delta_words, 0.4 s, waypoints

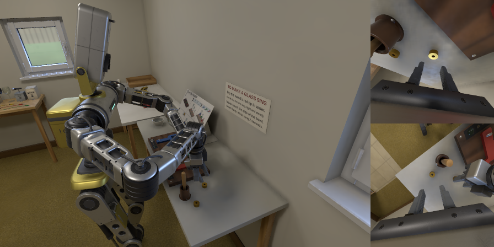R 17 564 631, 0 100 0, -4 0 100, 37. L 60 686 748, 38 88 -29, 61 0 79, 41. Base. Camera 746, -2 46 89, 100 5 0

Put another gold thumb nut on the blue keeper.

R right 0 L left 5 down 41 away 2 tipaway 0 B500500500
